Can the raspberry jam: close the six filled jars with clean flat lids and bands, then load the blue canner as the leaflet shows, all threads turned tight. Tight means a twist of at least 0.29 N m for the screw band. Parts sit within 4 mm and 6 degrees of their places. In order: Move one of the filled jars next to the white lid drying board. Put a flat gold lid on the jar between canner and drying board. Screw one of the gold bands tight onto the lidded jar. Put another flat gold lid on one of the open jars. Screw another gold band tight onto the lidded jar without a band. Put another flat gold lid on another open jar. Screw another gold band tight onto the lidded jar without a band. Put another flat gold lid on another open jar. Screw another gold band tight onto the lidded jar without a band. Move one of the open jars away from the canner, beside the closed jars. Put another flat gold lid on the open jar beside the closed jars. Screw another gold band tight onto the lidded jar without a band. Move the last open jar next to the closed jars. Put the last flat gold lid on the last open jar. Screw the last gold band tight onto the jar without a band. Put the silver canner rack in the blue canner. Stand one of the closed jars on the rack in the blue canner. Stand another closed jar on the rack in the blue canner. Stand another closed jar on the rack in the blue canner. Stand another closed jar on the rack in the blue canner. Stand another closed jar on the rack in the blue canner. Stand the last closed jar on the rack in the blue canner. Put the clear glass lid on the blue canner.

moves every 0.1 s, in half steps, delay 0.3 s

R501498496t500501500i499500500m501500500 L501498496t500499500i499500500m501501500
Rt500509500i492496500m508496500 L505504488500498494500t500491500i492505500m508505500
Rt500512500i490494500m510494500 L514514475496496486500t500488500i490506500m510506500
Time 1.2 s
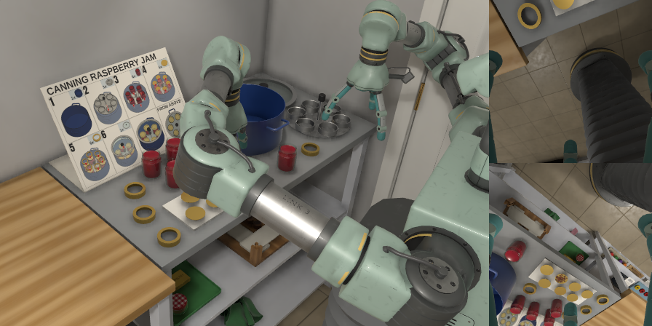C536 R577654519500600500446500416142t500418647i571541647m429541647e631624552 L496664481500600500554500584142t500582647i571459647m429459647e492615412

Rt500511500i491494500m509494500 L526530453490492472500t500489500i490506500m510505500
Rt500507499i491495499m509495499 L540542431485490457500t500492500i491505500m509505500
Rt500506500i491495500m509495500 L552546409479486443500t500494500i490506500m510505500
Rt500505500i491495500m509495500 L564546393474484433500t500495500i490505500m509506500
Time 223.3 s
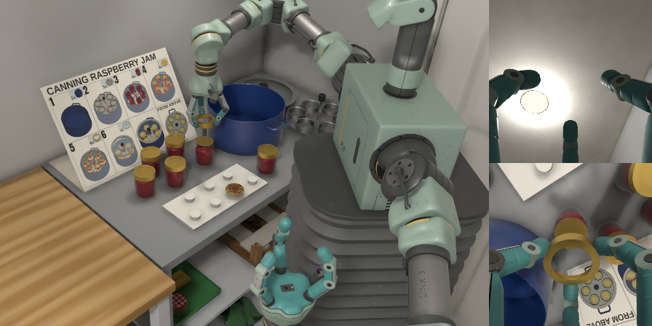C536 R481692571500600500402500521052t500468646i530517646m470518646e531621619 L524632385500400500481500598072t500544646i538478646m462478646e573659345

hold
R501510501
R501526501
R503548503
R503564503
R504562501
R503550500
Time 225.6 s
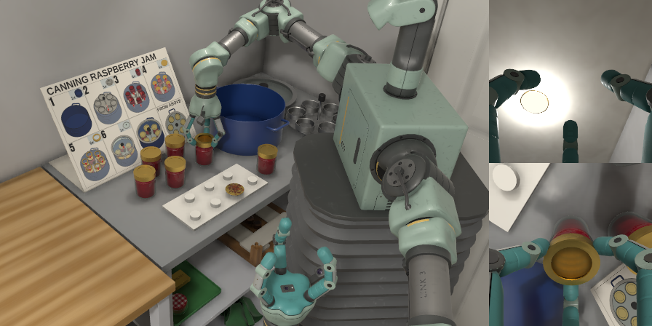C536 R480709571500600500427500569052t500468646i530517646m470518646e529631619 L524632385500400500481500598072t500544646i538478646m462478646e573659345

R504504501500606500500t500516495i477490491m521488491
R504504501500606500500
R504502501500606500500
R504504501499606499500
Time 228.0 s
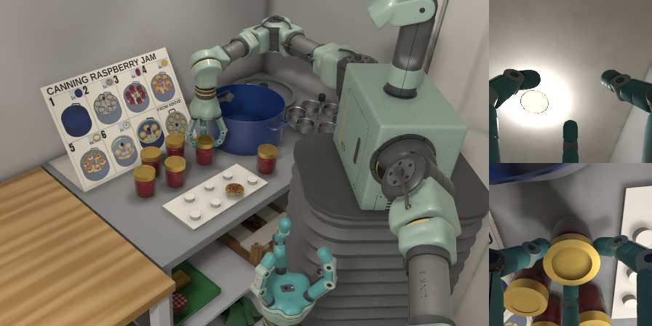C536 R481710571500600500504500400052t500468646i530518646m470518645e531645620 L524632385500400500481500598072t500544646i538478646m462478646e573659345

hold
R501502501500508500500
hold
hold
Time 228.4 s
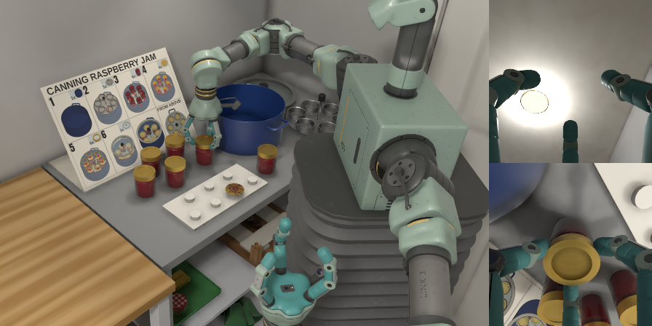C536 R481710571500600500464500407052t500468646i530518646m470518645e531647620 L525632385500400500481500598072t500544646i538478646m462478646e573659345

R501486501
R501468499500498500500t500515495i478490492m521489492
R503442484500484500500
R508420464499466501500t500514496i480490493m521490493
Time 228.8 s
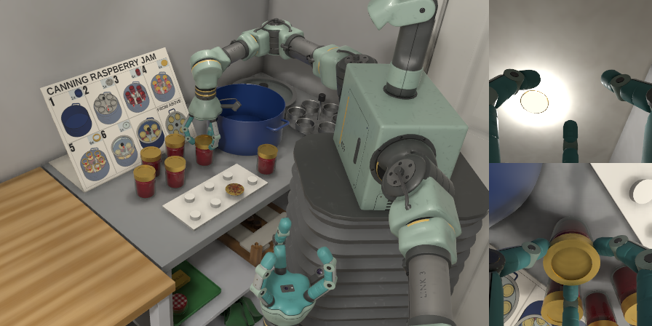C536 R481710571500600500461500408052t500468646i530518646m470518646e531647620 L524632385500400500481500598072t500544646i538478646m462478646e573659345

R512400438500438500500
R514390419500418500500
R515390409500402500500
R515398409500398500500
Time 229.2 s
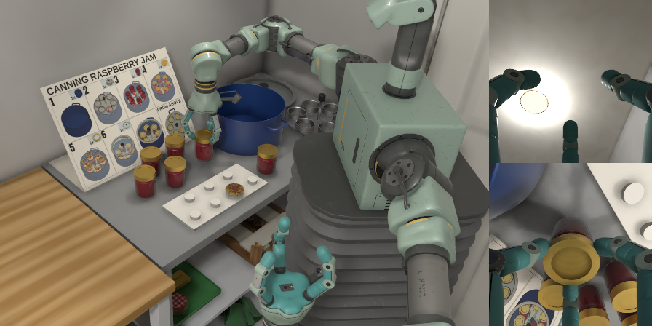C536 R481700567500600500473500404052t500468646i530518646m470518646e528642619 L524632385500400500481500598072t500544646i538478646m462478646e573659345

R514408416500394500500
R514414421500394500500e449432443
R514418424500394500500e456430444
R513420426500396500500
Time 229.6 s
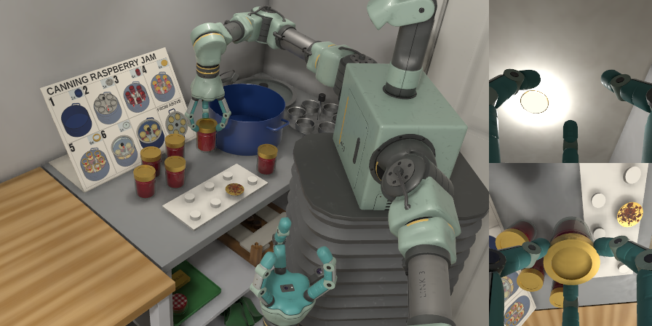C536 R483681551500600500532500405052t500468646i530518646m470518646e517631610 L524632385500400500481500598072t500544646i538478646m462478646e573659345

R513424426500394500500
R513426428500394500500
R512428430500394500500
R513428431499396499500 L502500504
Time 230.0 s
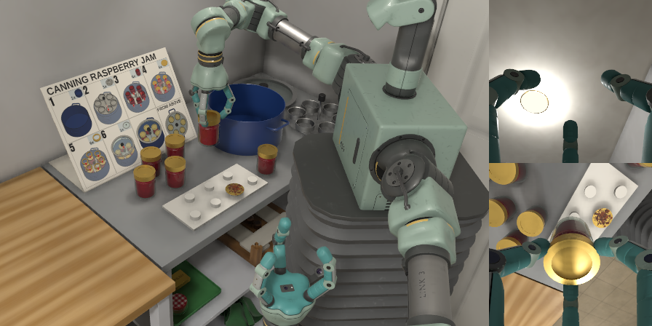C536 R485667537500600500584500446052t500468646i530518646m470518646e510619600 L524632385500400500481500598072t500544646i538478646m462478646e573659345

R513430431499394499500 L498508514500504500500
R513430431500394500500 L493520529500508500500
R512430430500394500500 L482522559500514500500
R512430430500394500500 L471520589500518500500
